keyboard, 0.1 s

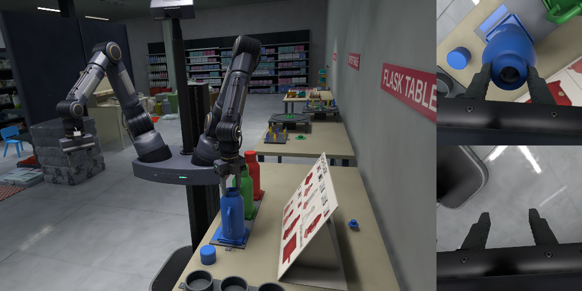R -548 383 1033, 0 100 0, -80 0 -60, 53. L 17 482 967, -1 100 0, 88 1 47, 49. Base. Camera 690, -2 30 95, 100 6 0

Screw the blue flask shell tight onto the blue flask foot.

L> a1 w1 e1 x10
